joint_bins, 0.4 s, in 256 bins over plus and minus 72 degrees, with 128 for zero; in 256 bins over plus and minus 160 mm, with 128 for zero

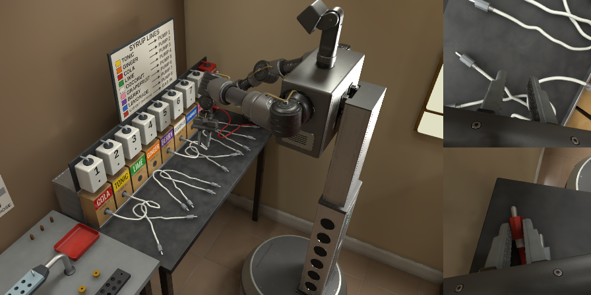R joints 67 8 -145 31 -76 35 89, 456 -389 18, -53 -30 -80, -49 87 0, 17. L joints 85 -14 -125 55 -78 14 86, 530 63 137, -9 31 -95, 96 28 0, 29. Torso joints 859. Camera -325 1288 1295, 41 -67 -62, -84 -53 1

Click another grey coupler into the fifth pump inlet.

128 125 133 130 125 127 136 0 122 114 94 102 136 182 172 67 127
